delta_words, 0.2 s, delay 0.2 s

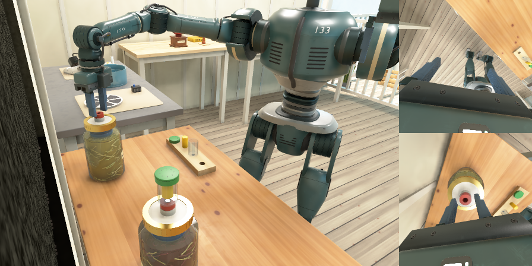R -297 340 811, 0 100 -1, 34 1 94, 41. L 415 131 615, 0 100 0, -85 0 53, 110. Base. Camera 568, 1 45 89, 100 -2 0

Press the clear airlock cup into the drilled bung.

R right 55 up 33 away 18 open 19 L right 0 B500500500
